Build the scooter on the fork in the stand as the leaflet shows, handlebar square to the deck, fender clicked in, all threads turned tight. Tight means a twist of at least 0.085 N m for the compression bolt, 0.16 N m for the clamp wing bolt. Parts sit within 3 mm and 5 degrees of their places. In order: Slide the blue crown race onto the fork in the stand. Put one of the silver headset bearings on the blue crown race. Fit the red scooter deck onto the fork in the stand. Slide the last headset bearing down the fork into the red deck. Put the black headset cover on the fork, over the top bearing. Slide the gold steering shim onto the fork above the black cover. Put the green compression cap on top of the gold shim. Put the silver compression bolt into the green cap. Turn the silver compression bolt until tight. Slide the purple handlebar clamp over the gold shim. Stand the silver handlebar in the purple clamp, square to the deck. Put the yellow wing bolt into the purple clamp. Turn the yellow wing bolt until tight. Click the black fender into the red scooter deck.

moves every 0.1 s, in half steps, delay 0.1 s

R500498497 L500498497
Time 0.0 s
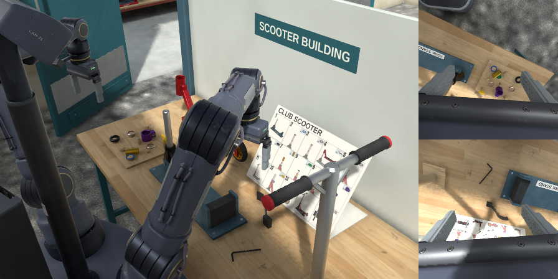C533 R522670480500600500420500560110e500599405 L395658564500600500420500560110e367598491

R500494497 L500494497
R500484497e500484500 L499482499e500484500
R499468499e501466501 L499468499e500466500
R499454499e501456501 L500454497e500456500
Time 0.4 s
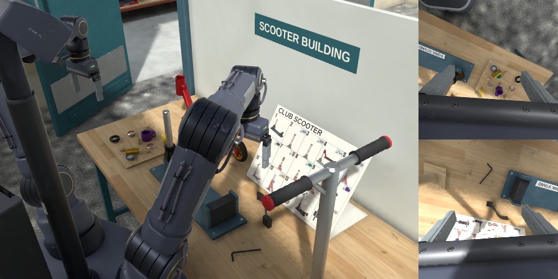C533 R522667480500600500420500560110e500598405 L395656564500600500420500560110e367597491

R500446497e500458500 L500446497e500458500
R500450497e500458500 L499448499e500458500
R499456499e500458500 L499456499e501458501
R499458499e500458503 L500458497e501458501
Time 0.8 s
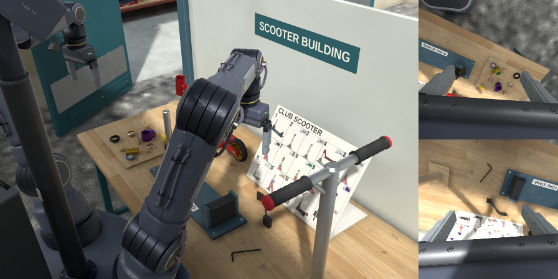C533 R522657480500600500420500560110e500589405 L395645564500600500420500560110e367588491

R499456499e500458500 L500456497e500458500
R500458497e500460500 L499458499e500460500
R500460497e500460500 L499460499e500460500
R500466497e501460501 L500466497e500460500
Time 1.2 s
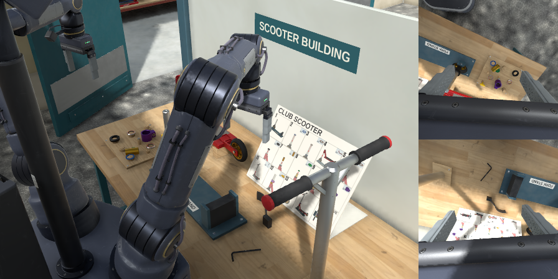C533 R522648480500600500420500560110e500580405 L395636564500600500420500560110e367579491

R500480497e503466503 L500478497e500466500
hold
hold
hold
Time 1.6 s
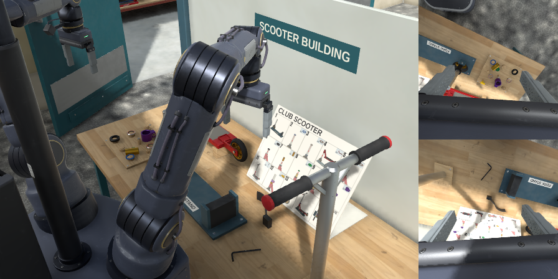C533 R522644480500600500420500560110e500573405 L395633564500600500420500560110e367572491

hold
hold
B500501500
R499498499 B502506499
B505513498
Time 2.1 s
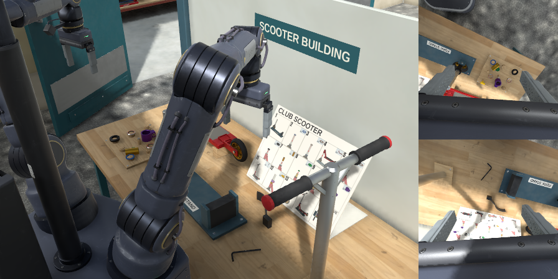C533 R522644480500600500420500560110e500573405 L395633564500600500420500560110e367573491

B508520496
L494502503 B511526495
B513534494
B515540493
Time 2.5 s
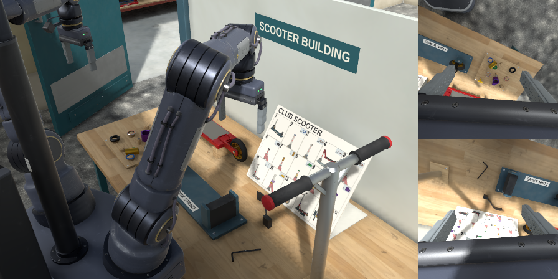C533 R518644486500600500421500561110e496574412 L393632571500600500421500561110e363573499

B517545492
B520549491
B522555489
B523558489
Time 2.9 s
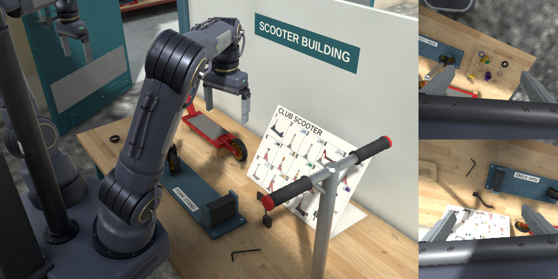C533 R509644500500600500422500563110e485573427 L385632589500600500422500563110e354573518

B524562489
B525564489
B527567488
B527568487
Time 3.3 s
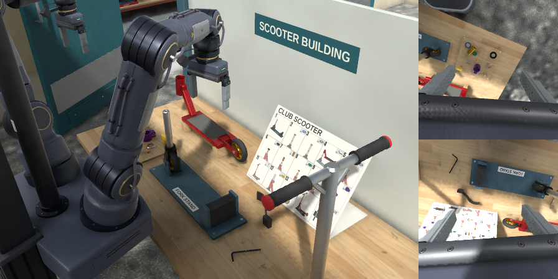C533 R496644522500600500424500565110e470573449 L376633614500600500424500565110e342573544

B528569487
B527568487
B526567488
B525564488
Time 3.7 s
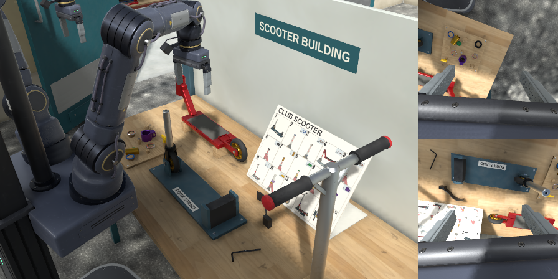C533 R484644546500600500427500568110e455573474 L367633643500600500427500568110e331573573

B524561489
B524560489
B521554490
B519549491
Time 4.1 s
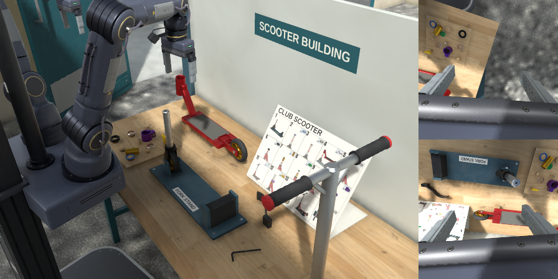C533 R473644568500600500429500571110e441573497 L359633669500600500429500571110e321573601

B517544492
B515537493
B513532494
B510526495
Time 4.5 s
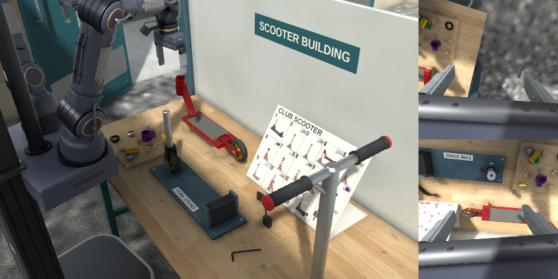C533 R465644584500600500431500572110e432573514 L354633688500600500431500572110e314573621

B507519497
B505512498
hold
hold
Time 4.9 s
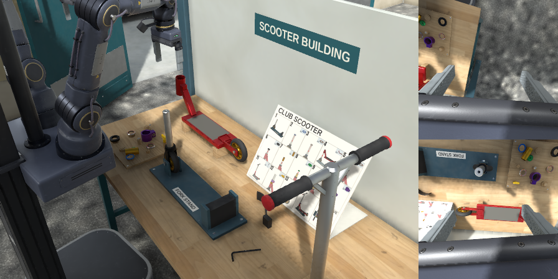C533 R462644592500600500432500573110e428573522 L352633697500600500432500573110e312573630

hold
hold
hold
R504506487500494500500 L505508489499496501500
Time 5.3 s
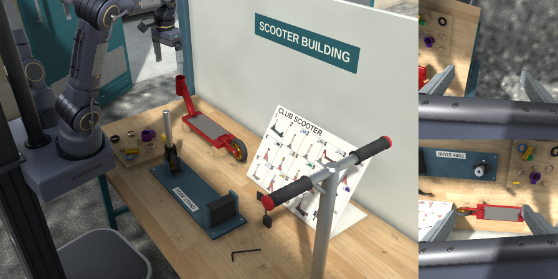C533 R463644592500600500432500573110e429573522 L353633697500600500432500573110e312573630

R511516471500488500500 L512520473496492502500
R523530450500476500500 L524538451493486504500
R531540433500468500500 L535552437492482506500
R536546421500462500500 L542562427489478506500
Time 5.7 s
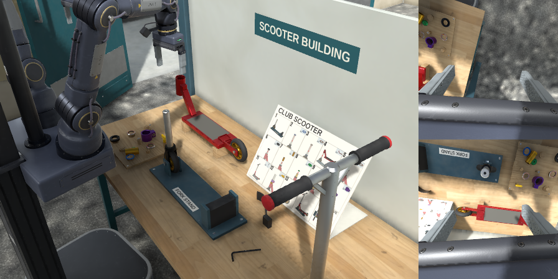C533 R465648587500600500425500567110e427573520 L355637692498600497428501569110e312573629

R538550417500460500500 L543564423487476507500
R538550420500460500500 L542564421487476507500
R536548421500462500500 L542564424487476507500
R538548420501460499500 L543566423487476507500
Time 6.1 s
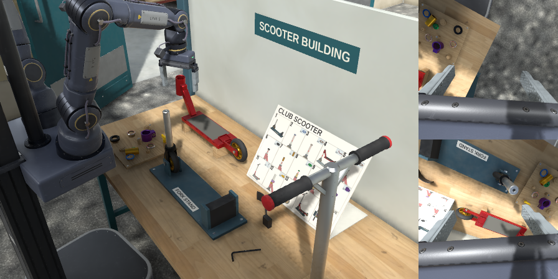C533 R473658570499600500410500543110e425573515 L365651676494599488417502556110e313573631

R536548421501460499500 L542564424487476507460
R536550419499460499500 L542566421486476506460
R535548420499460499500 L542564424487478505460
R536548421500460500500 L542566427487478505500
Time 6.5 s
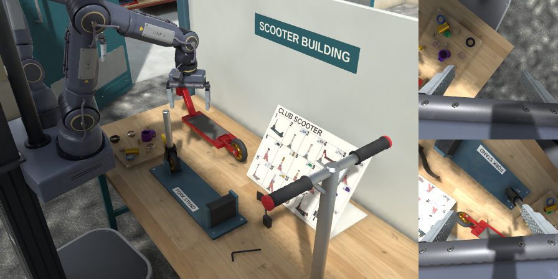C533 R481669553500600500401500515110e425574513 L374665660491597477408501540109e320574636

R536548421500460500500 L542568427487478505460
R538550420499460499500 L542570427487476502470
R538550420499460499500 L542572430487478502500
R535550420500460500500 L541574431487478499500
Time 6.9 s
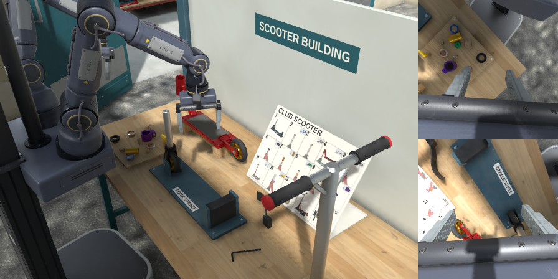C533 R490680536500600500401500486110e430576513 L383680644492594467403501524051e330576643

R535548423501460499500 L541574434487480499500
R535546423500462497500 L539574433487480499500
R534544427499464499500 L541576431487478499500
R524532446500472500500 L541574434487478499500
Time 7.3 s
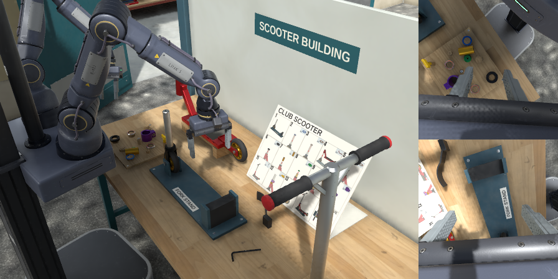C533 R497691519500600500409500458110e439581511 L393697629497590457400501508050e345583650

R515520464500482500500 L540574435487478499500
R507508484499492499500 L540572435487478499500
L540572435487480499500
L540572438489480497500
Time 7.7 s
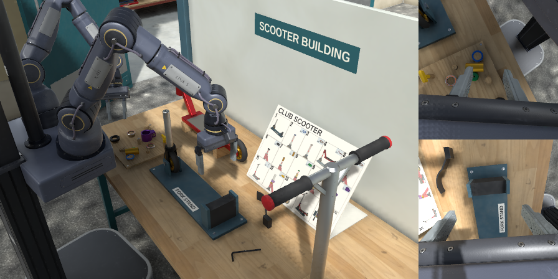C533 R502696511499600500416500445110e444585509 L402713615505586449400501492050e361595657

L537566444489480497500
L527548457491486497500
L518530473496490499500
L508514488
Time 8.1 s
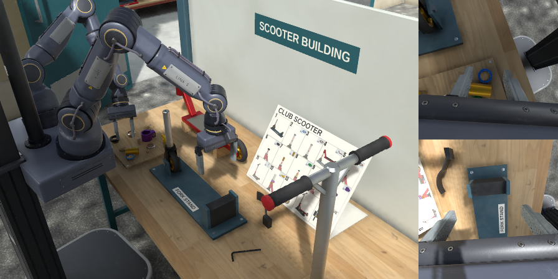C533 R502696511500600500416500445110e444585509 L409727603512582443402500479050e373611663

L501504496499498499500
hold
hold
L499498501
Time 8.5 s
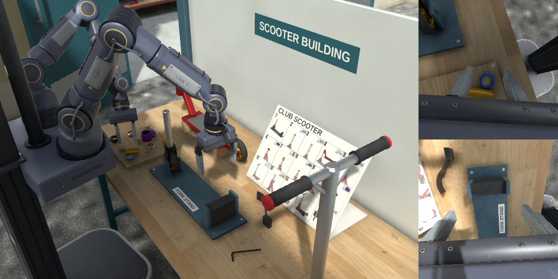C533 R502696511500600500416500445110e444585509 L411729601514581443403500476050e375614663

hold
R494496500
hold
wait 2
L497506500
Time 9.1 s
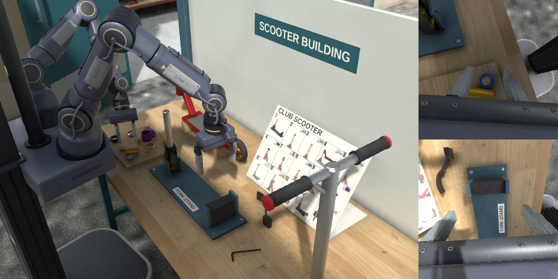C533 R501696511500600500416500445110e444584509 L411729601514581443403500476050e375614663

L497516500
L494532500
L494544500500502500500
L494550500
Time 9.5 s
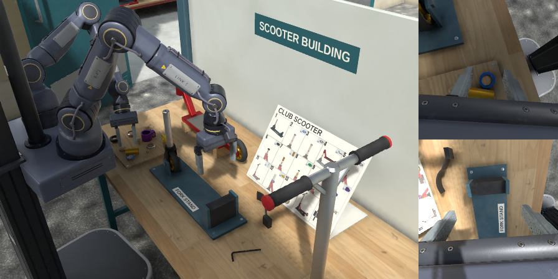C533 R501696511500600500416500445110e444584509 L410734601514581443403500477050e376618665

L496550502
L496544502
L497538500
L497526500
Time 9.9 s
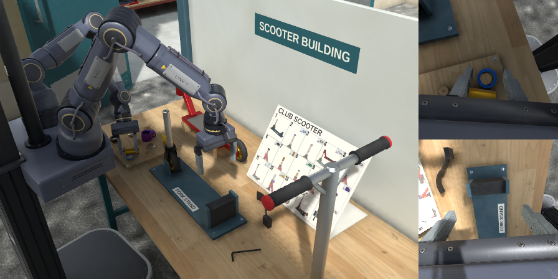C533 R501696511500600500416500445110e444584509 L410744601513581443403500477050e379628667

L499516501
L499508501
hold
hold
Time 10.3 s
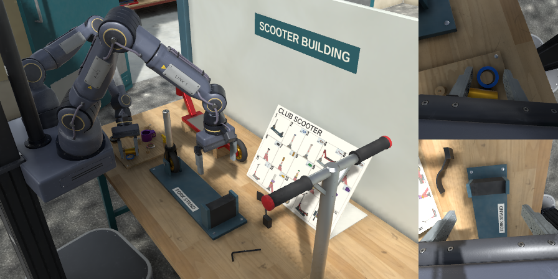C533 R501696511500600500416500445110e444584509 L410748601513581443403500477050e380632667

L499498499500500500495
hold
hold
hold
hold
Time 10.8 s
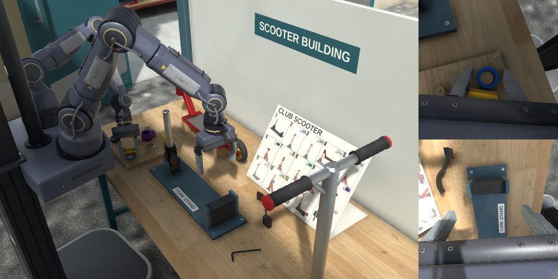C533 R501696511500600500416500445110e444584509 L410747601513581443403500477049e380632667

L497498500499500499495
hold
L497500500500500500495
hold
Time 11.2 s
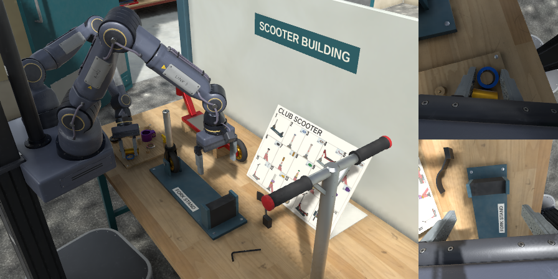C533 R501696511500600500416500445110e444584509 L410747601513581442403500477040e380633668

L497498500501500499495
hold
L497498500500500500500
L497500500500500500505
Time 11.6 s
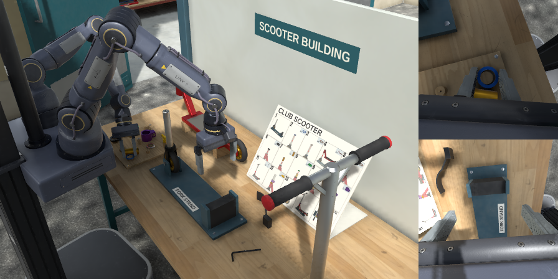C533 R501696511500600500416500445110e444584509 L410747601514581443403500477035e380632668

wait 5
L496498499
hold
hold
L496486499
L497472497
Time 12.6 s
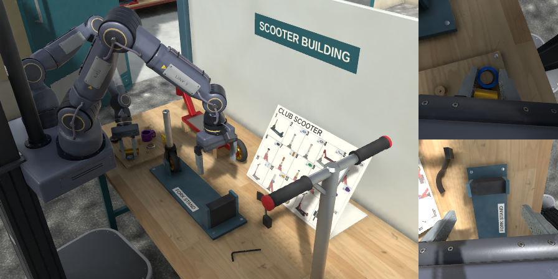C533 R501696511500600500416500445110e444584509 L410747601514581443403501477035e380632668

L508448494500496500500
L521426490500492500500
L534410482499490501500
L543406478499488501500
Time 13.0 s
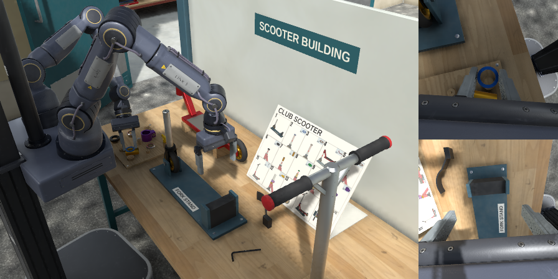C533 R501696511500600500416500445110e444584509 L413735600516581444404500473035e379622665

L549402475500486500500e488418455
L548402476499486499500e481422454
L545402476499488499500e478424448
L545398476499488499500
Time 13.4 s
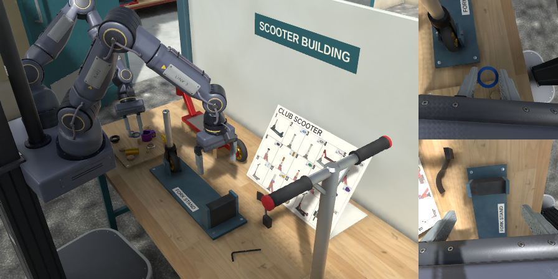C533 R501696511500600500416500445110e444584509 L423714595521581445407500464035e376604655

L545400476500488500500
L543402478500488500500
L545400476500488500500
L546400478499488499500
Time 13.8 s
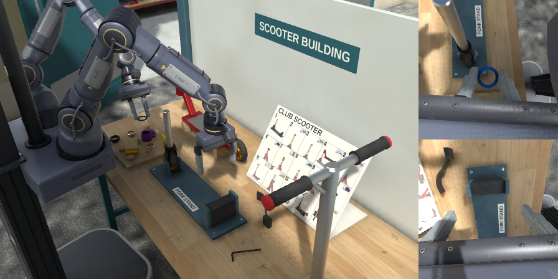C533 R501696511500600500416500445110e443584509 L433693589525581447410499456035e370589642

L552416475499488499500
L557438469500490500500
L570468462500490500500
L577494460501492499500
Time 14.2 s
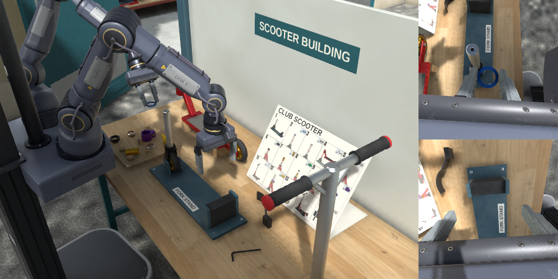C533 R501696511500600500416500445110e443584509 L446677583530581449414499449035e367581630

L560508469500494497500
L539508479500494497500
L515502490
L501500496500500500500
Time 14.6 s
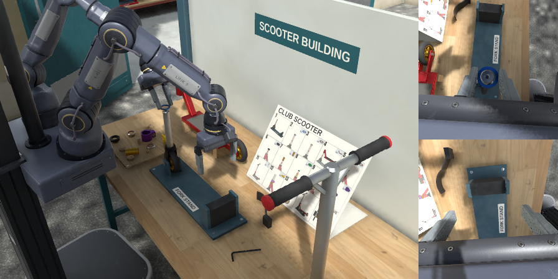C533 R501696511500600500416500445110e443584509 L457678577532581451417500445035e376585623

hold
hold
hold
L497500503
L497506503
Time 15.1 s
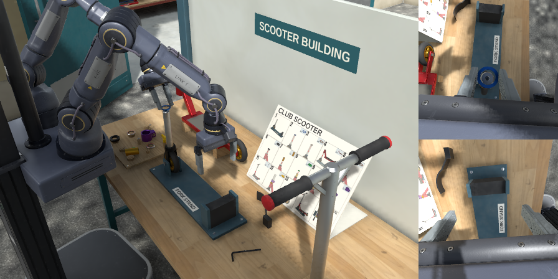C533 R501696511500600500416500445110e443584509 L458678577532581451416500445035e377585623

L497512503
L496524502
L497538500
L496560499
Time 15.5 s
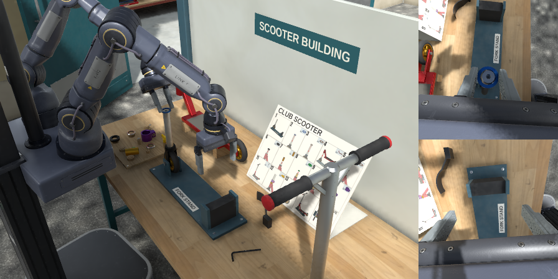C533 R501696511500600500416500445110e443584509 L457682577532581450416499445035e378586624

L497580500
L497590500
L499588501
L496588502
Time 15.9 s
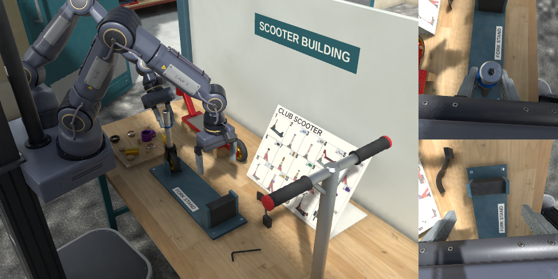C533 R502696511500600500416500445110e443584509 L458699577532581451416499445035e386595627

L496584502
L499564501
L497544500
L497524500
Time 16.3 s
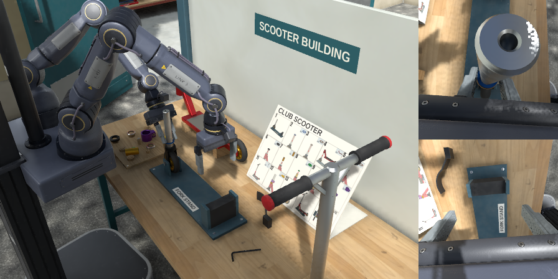C533 R501696511500600500416500445110e443584509 L457716577532581450416499445035e394607631

L497512500500500500515
hold
hold
hold
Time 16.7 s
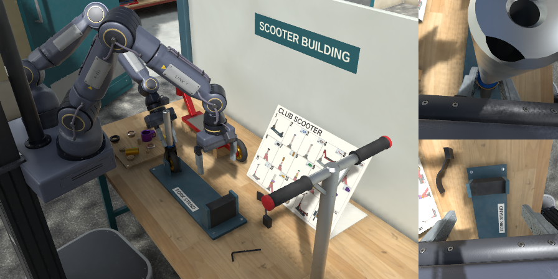C533 R501696511500600500416500445110e443584509 L457718577532581451416499445036e396610632

hold
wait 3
L492492509
L483486520
L473474537
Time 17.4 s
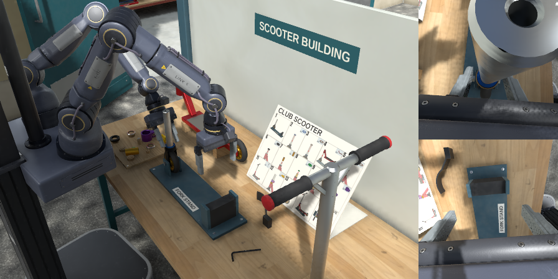C533 R501696511500600500416500445110e443584509 L457718578532581451416499445050e395609632

L462468552e459474546
L451474566
L444486573500502500500
L438496579500504500500
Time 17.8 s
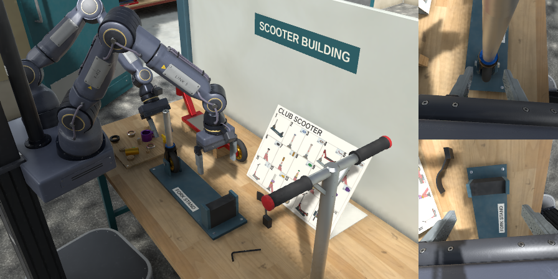C533 R501696511500600500416500445110e443584509 L450712589532581451417500445050e387604642

L434504584
L434506584500504500500
L434506584
L435512579500504500500
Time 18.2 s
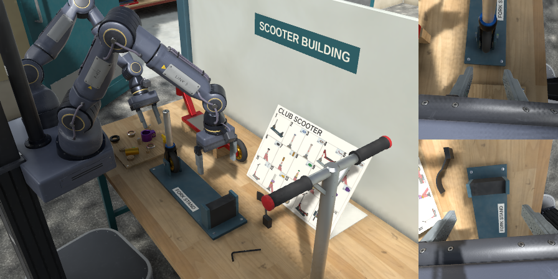C533 R501696511500600500416500445110e444584509 L437713606531581450415500447050e374603655

L434520584
L437526581500504500500
L435532579
L438536579500504500500
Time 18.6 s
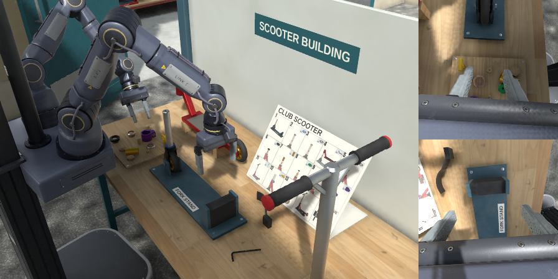C533 R501696511500600500416500445110e444584509 L423717624530581449414500449050e362605666

L440538578
L439538575501504501500
L442534569e457528531
L457524553e464524523
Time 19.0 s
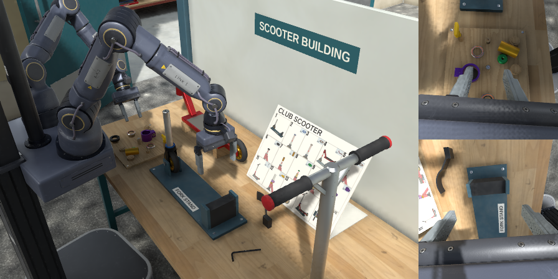C533 R501696511500600500416500445110e444584509 L411725640529581448413500451050e352611674

L474516533e479516513
L488506516e493506504
R499498499 Le499502501
hold
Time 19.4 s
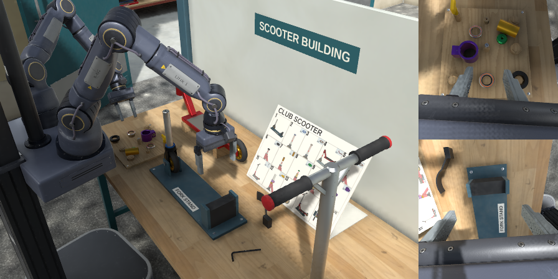C533 R501696511500600500416500445110e444584509 L404729649528581448412500452050e346615678

hold
hold
L499508499
L499518499499502499500
L497532497
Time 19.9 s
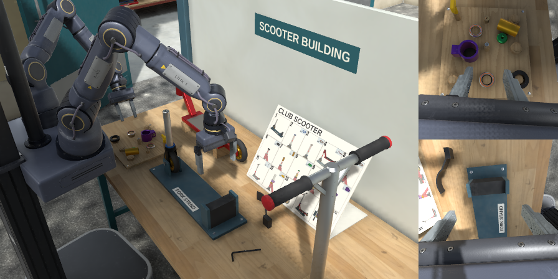C533 R501696511500600500416500445110e444584509 L404730648528581448412500452050e346615678

L497544497
L497550497
L497550500
L497544500
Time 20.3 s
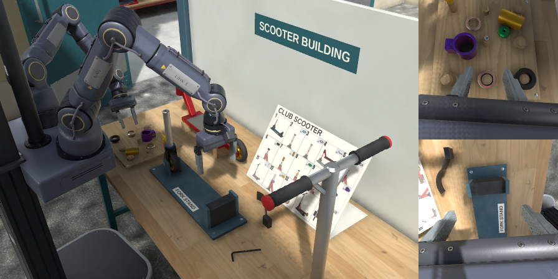C533 R501696511500600500416500445110e444584509 L404739648528580448412500452050e348623681

L500538500
L499528499
L497516500
L497506500
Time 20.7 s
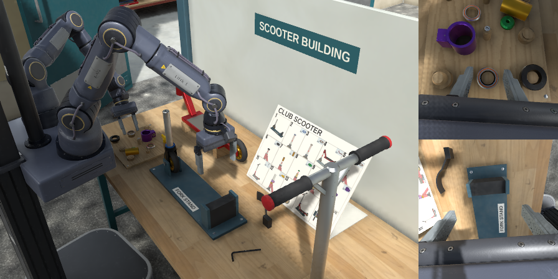C533 R501696511500600500416500445110e444584509 L404747648528580448412500452050e350630683

hold
hold
L500498500501502499495
hold
